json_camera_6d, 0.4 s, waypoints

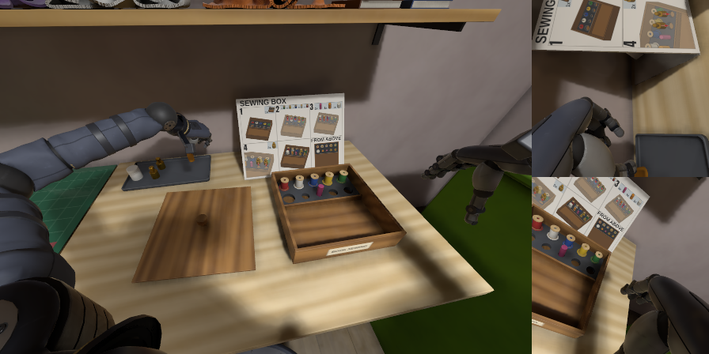R 363 33 375, 0 75 67, 0 -67 75, 96, tips 15 -12 123, 21 106 124, 4 106 125, -13 107 122, -28 104 102. L -247 -107 700, -32 44 84, -71 47 -52, 21, tips 14 -22 124, 15 -72 125, 7 -43 74, -10 -40 66, -21 -39 60. Base. Head 20 42. Camera 1312, 0 -74 -67
{"right": {"position": [0.363, 0.033, 0.375], "rotation": [-1.000, 0.003, 0.000, -0.002, -0.666, 0.746], "gripper": 0.096, "thumb": [0.015, -0.012, 0.123], "index": [0.021, 0.106, 0.124], "middle": [0.004, 0.106, 0.125], "ring": [-0.013, 0.107, 0.122], "little": [-0.028, 0.104, 0.102]}, "left": {"position": [-0.247, -0.107, 0.700], "rotation": [0.625, 0.765, -0.158, -0.710, 0.473, -0.522], "gripper": 0.021, "thumb": [0.014, -0.022, 0.124], "index": [0.015, -0.072, 0.125], "middle": [0.007, -0.043, 0.074], "ring": [-0.010, -0.040, 0.066], "little": [-0.021, -0.039, 0.060]}, "base": [0.000, 0.000, 0.000], "head": [0.348, 0.731]}

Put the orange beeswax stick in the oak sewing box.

{"right": {"position": [0.363, 0.033, 0.375], "rotation": [-1.000, 0.003, 0.000, -0.002, -0.666, 0.746], "gripper": 0.096, "thumb": [0.015, -0.012, 0.123], "index": [0.021, 0.106, 0.124], "middle": [0.004, 0.106, 0.125], "ring": [-0.013, 0.107, 0.122], "little": [-0.028, 0.104, 0.102]}, "left": {"position": [-0.314, -0.140, 0.750], "rotation": [0.615, 0.772, -0.158, -0.716, 0.464, -0.521], "gripper": 0.020, "thumb": [0.015, -0.022, 0.124], "index": [0.015, -0.071, 0.125], "middle": [0.006, -0.043, 0.074], "ring": [-0.010, -0.040, 0.066], "little": [-0.022, -0.039, 0.059]}, "base": [0.000, 0.000, 0.000], "head": [0.347, 0.733]}
